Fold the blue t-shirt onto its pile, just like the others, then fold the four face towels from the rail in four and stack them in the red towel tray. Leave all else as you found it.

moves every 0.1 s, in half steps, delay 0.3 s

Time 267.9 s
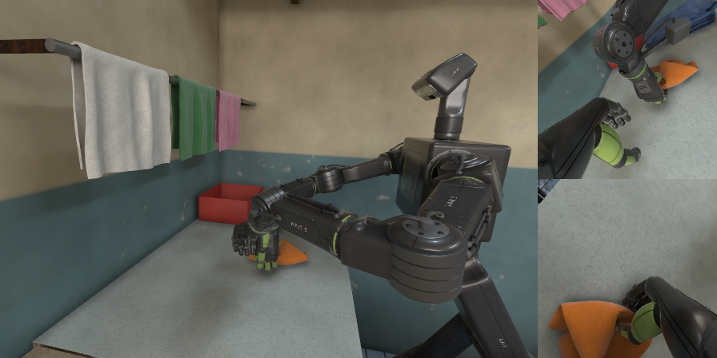C512 R510618460516571569483571431041t515519624i521574625m504575625r488575622l472575610e559555494 L493594415497600508539509408050t514485625i521421625m504421625r487420621l472418609e552546333

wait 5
R499494496496500501500t500490500i500510500m500510500r500510500l500509500
R495490489492502502500
R493484483486502504500l500507500
R493482483482500503500l500503500
R492480494479500506500e497488528
R495478503477502506500e497486544
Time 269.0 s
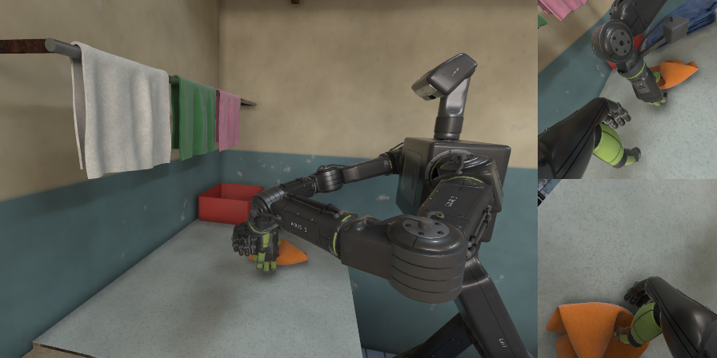C512 R509617458516574566482568429057t515511625i521583625m504583625r488584622l473585610e558554494 L493594415497600508539509408050t514485625i521421625m504421625r487420621l472418609e552546333

R496476509475504507500e501492551
R496476507475502507500e505494548
R496476509475502507500e506496546
R496478509477502506500
R497478511477502506500
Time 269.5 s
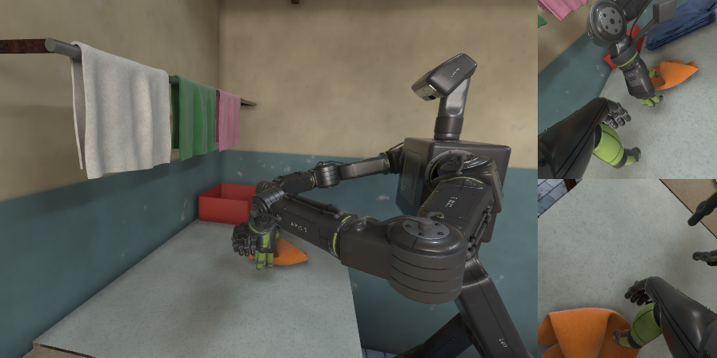C512 R507612456513587548478550416060t515509625i521584625m504584625r488585622l472587610e559552505 L493594415497600508539509408050t514485625i521421625m504421625r487420621l472418609e552546333

R499480513475504507500
R500480515475504507500
R498480515477502508500
R500480515479502508500
R502482516481502505500
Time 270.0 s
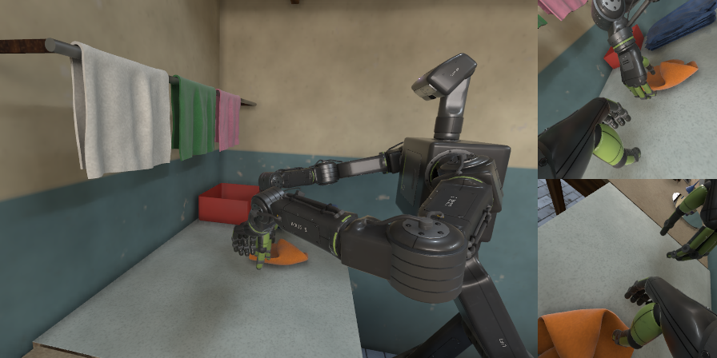C512 R505607458508596527473528408060t515509625i521584625m504584625r488585622l472587610e562554518 L493594415497600508539509408050t514485625i521421625m504421625r487420621l472418609e552546333

R502486514485502504500
R501490510488500503500
R502494506
hold
hold
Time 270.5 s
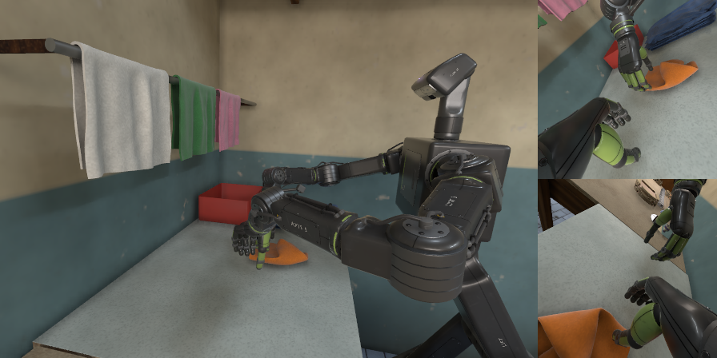C512 R504603461503599510471510405060t515509625i521584625m504584625r488585622l472587610e566557526 L493594415497600508539509408050t514485625i521421625m504421625r487420621l472418609e552546332

R502498506500506500500t500512500i500488500m500488500r500488500l500490500
R503498510500512500500
R502498514498518501500t500507500i500493500m500493500r500493500l500494499
R500498516498524501500t500509498i500496499m500498499r500496500l500495499
R499498519499530502500t500503500i500498500m500498500l500498500
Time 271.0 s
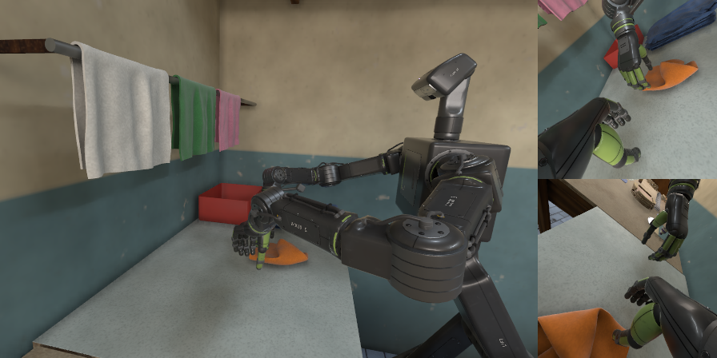C512 R504602461503600508468509406048t515515625i521578625m504578625r488579622l473581610e567557527 L493594415497600508539509408050t514485625i521421625m504421625r487420621l472418609e552546332

R499498521501532502500t500508498i500495499m500497499l500497500
R499498521500532500500t500499501i500499501m500498501l500499500
R499498519498532501500t500508499i500497500m500498500e509496518
R499500519499532502500t500497501i500502501m500500501
R499498519499532502500
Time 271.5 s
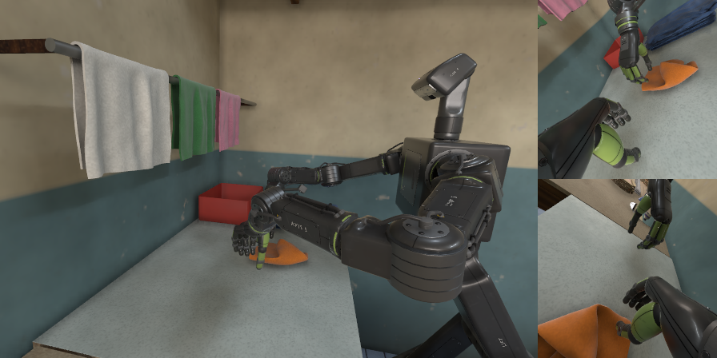C512 R503602466504600507445508417030t515526624i521570625m504571625r488572622l472574609e571558533 L493594415497600508539509408050t514485625i521421625m504421625r487420621l472418609e552546332

R499500519499532502500i500502500m500501500
R499500519501532502500
R500500516500532500500t500499500
R500498516498532501500
R500498515499532502500
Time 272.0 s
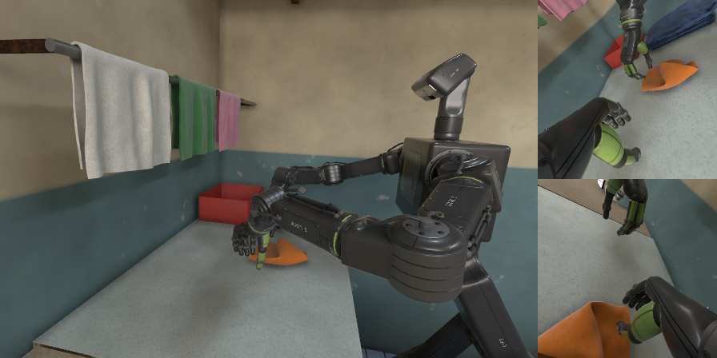C512 R502603471504600504422506437033t515523624i521571626m504571625r488572622l473574609e573558537 L493594415497600508539509408050t514485625i521421625m504421625r487420621l472418609e552546332

R500500515501532502500
R500500515500532500500
R499500513498532501500
R499500513499532502500
R501500512501532502500
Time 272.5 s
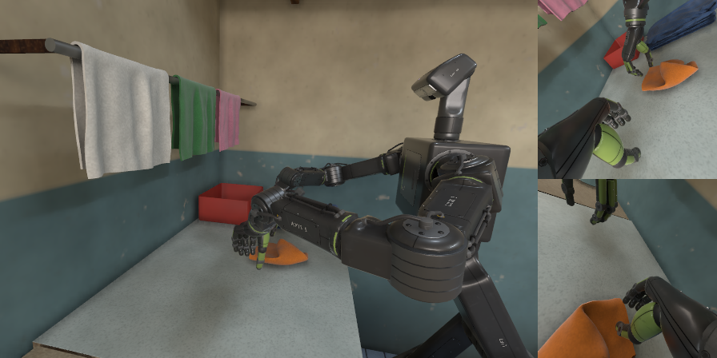C512 R501603475504600502407505464034t515523624i521571625m504572625r488572622l473574609e575560538 L493594415497600508539509408050t514485625i521421625m504421625r487420621l472418609e552546332

R501502510501532502500
R501504510501532502500e495502491
R501506512501532502500
R499506513501532502500
R501508510501532502500
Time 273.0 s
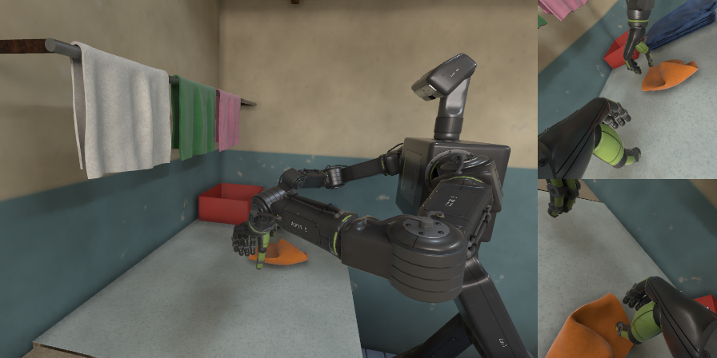C512 R500604477503600500400503494034t515523624i521571625m504572625r488572622l473574609e575562537 L493594415497600508539509408050t514485625i521421625m504421625r487420621l472418609e552546332

R500510508501532502500
R502514508501532502500
R502516506502530501500
R501518504502524501500
R503522503501518502500
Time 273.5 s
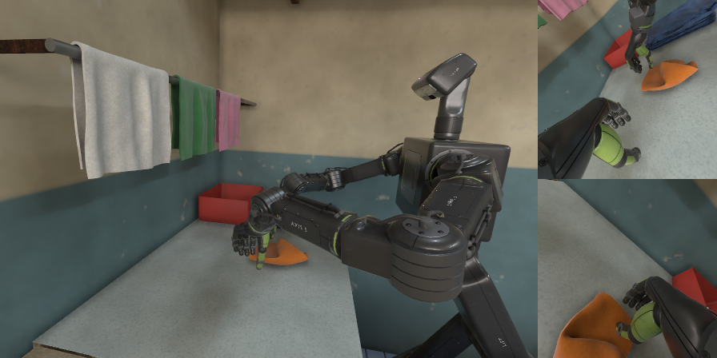C512 R500607480502600499403502525034t515523624i521571625m504572625r488572622l473574609e574565533 L493594415497600508539509408050t514485625i521421625m504421625r487420621l472418609e552546332

R504524501
R502522501
R501512502
hold
hold
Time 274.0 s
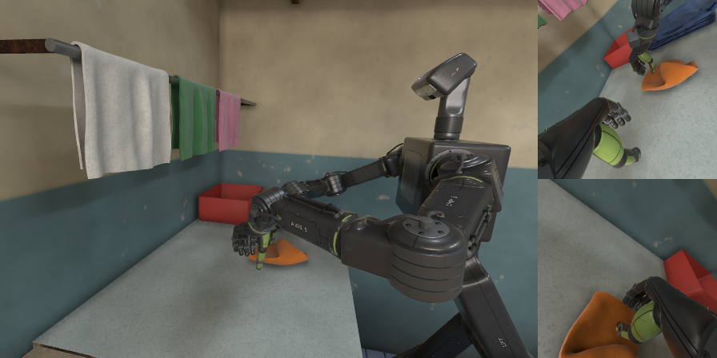C512 R500613480500600500409500541034t515523624i521571625m504572625r488572622l473574609e574569529 L493594415497600508539509408050t514485625i521421625m504421625r487420621l472418609e552546333

hold
R502506501
R503516503
R501522504501502502500
R501520504e499502498
R501510502e498498499
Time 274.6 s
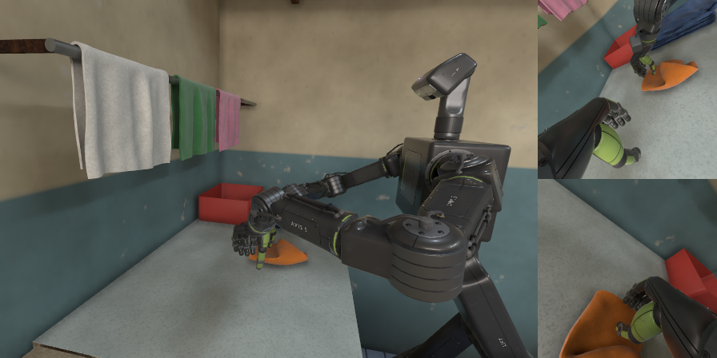C512 R499615481501600500409500540034t515523624i521571625m504572625r488572622l473574609e574570529 L493594415497600508539509408050t514485625i521421625m504421625r487420621l472418609e552546333

R501500502500500500500
R502498501
hold
hold
R502502501
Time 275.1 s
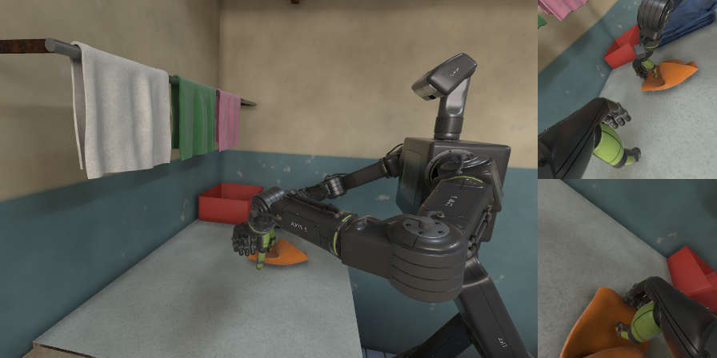C512 R499619481500600500409500541034t515522624i521571625m504572625r488572622l473574609e574570529 L493594415497600508539509408050t514485625i521421625m504421625r487420621l472418609e552546333

R502504501
R502504501
R502504501
R502504501
R502504501
R502504501
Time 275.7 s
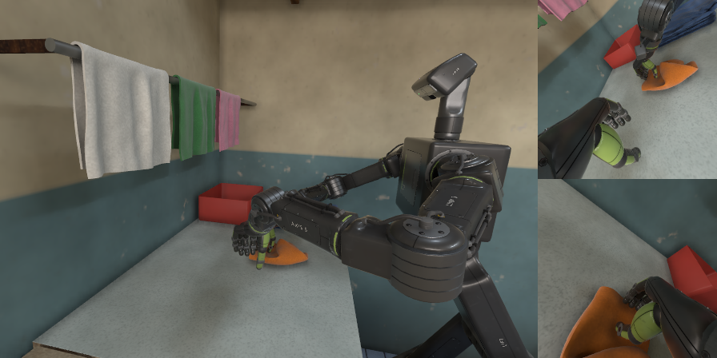C512 R499620481500600500409500541034t515522624i521571625m504571625r488572622l473574609e575570528 L493593415497600508539509408050t514485625i521421625m504421625r487420621l472418609e552546333

R502506501
hold
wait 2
Rt500505500i500496500m500496500r500495500l500495500
R504504501m500495500
R506506500t500505500i500495500m500495500r500494500l500495500
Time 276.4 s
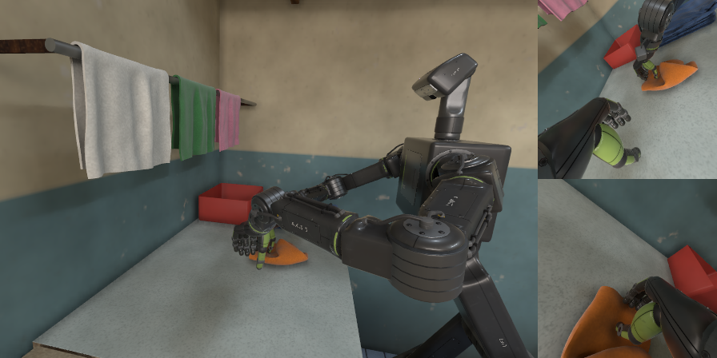C512 R499620481500600500409500541034t515522624i521571625m504571625r488572622l473574609e575571528 L493593415497600508539509408050t514485625i521421625m504421625r487420621l472418609e552546333

R508506500t501506500i500495500m500495500r500494500l500495500
R509506502t501506500i500495500m500495500r500494500l500495500
R509506502t501507500i500495500m500495500r500494500l500495500
R508506500t501507500i500494500m500494500r500494500l500495500
R510508499t500503499i500494499m500494499r500494500l500495500
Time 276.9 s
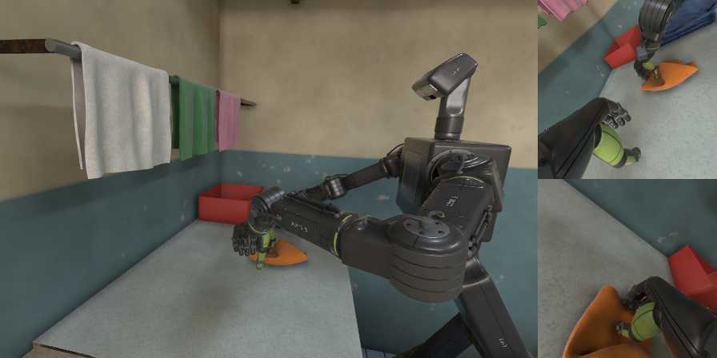C512 R500620481500600500409500541025t514525625i521565626m504565626r488563622l472566609e575571528 L493594415497600508539509408050t514485625i521421625m504421625r487420621l472418609e552546333

R510508499i500493499m500493499r500494499l500495500
R510508499i500493499m500493499r500494499l500495500
R510506499m500494500r500494499l500495500
R512508499i500494500m500493499r500495500l500495500
R512508497i500493500m500493499r500495500l501494500
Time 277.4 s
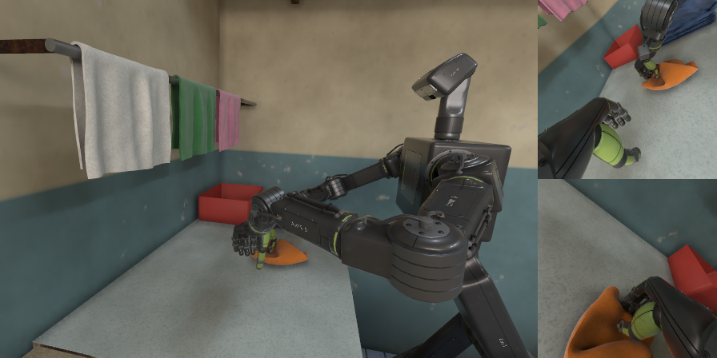C512 R501620480500600500409500541017t514528625i521559626m504559626r488555622l472558609e575571529 L493594415497600508539509408050t514485625i521421625m504421625r487420621l472418609e552546333

Ri500492499m500495499r500495500l501494500
Rt501508499m501496498l500497500
Rt503523494i499487495m501492496r500497499l500498500
Rt504536486i498481491m501489494
Rt505540482i498478489m501488494
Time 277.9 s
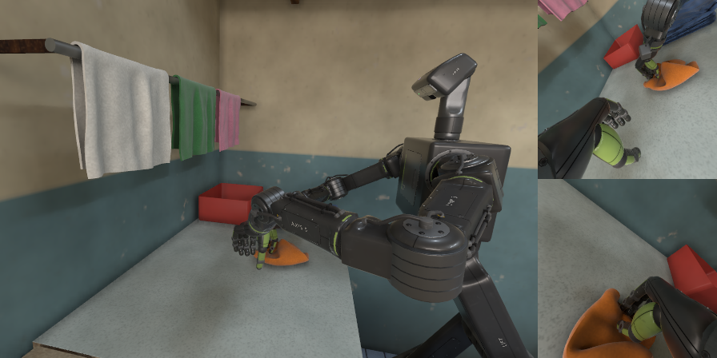C512 R502620480499600500409499541014t514526625i521555627m504555626r487549623l472549609e575572529 L493593415497600508539509408050t514485625i521421625m504421625r487420621l472418609e552546333

Ri497480490m501488494
hold
Ri498479490
Rt506536483m500487494
Ri497478490
hold
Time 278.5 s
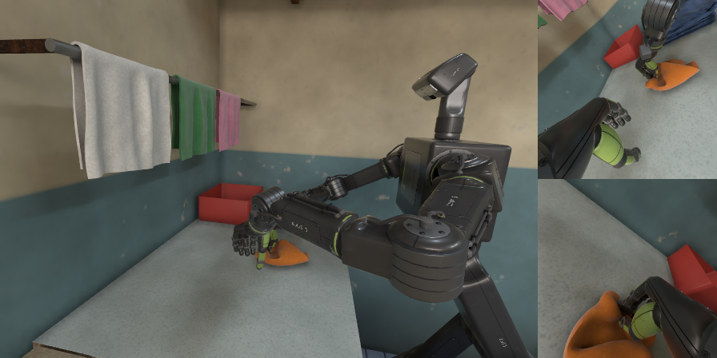C512 R502620480500600500409500541005t514532624i522552626m505553626r487548622l472549610e575572529 L493593415497600508539509408050t514485625i521421625m504421625r487420621l472418609e552546333

R502496501t506537483
R504492501i497478489m498487493
R508486500
R511470501t506537483i497477489m501486493
R511454501498498499500t506538483m504486494
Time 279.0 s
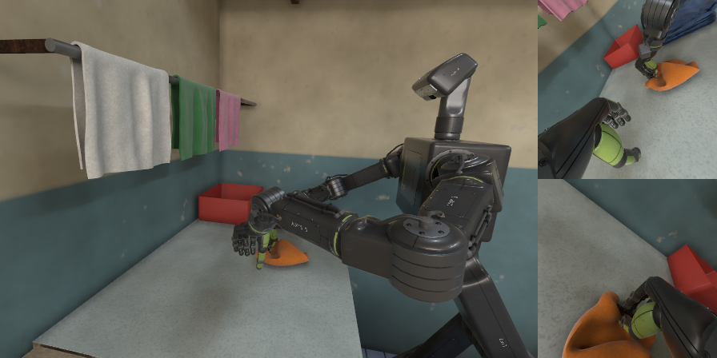C512 R502619480500600500409500541004t514533624i522552626m504553626r487548622l472549610e575571529 L493594415497600508539509408050t514485625i521421625m504421625r487420621l472418609e552546333

R512444499t506538482i497476488
R515440500499498496500
R519442501498496494500i497476488m500485491
R524442504498494494500e494472516
R529444507498494494500e497472519
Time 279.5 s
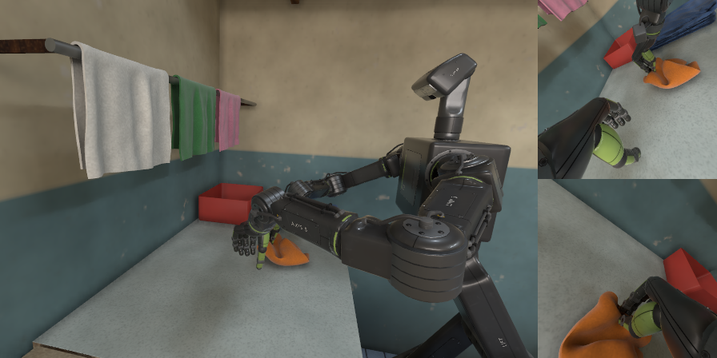C512 R505608479502600499408502540003t514534624i521552626m505552628r487548622l472549610e574568531 L493593415497600508539509408050t514485625i521421625m504421625r487420621l472418609e552546332

R529444507497496495500m500485492
R527444507497496495500
R523444510498496494500
R520444511499496496500t505539481
R516442512499496496500
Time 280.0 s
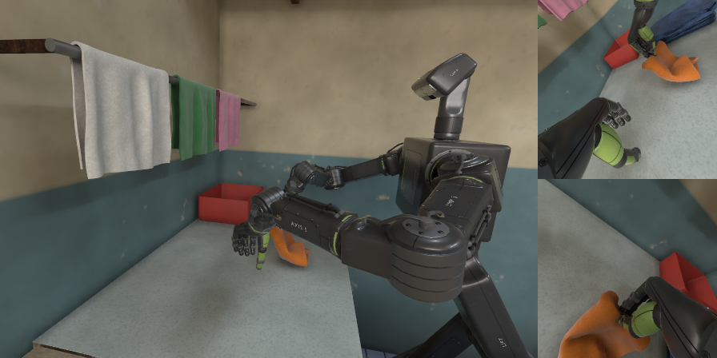C512 R511593481506600497407507536003t515534624i522551626m504552627r487547622l472549610e574561536 L493593415497600508539509408050t514485625i521421625m504421625r487420621l472418609e552546332

R514442513499494498500
R512442513500494500500e496462516
R512442515500496500500e497446521
R510440516500496500500e501432529
R510440516498494501500e505438526
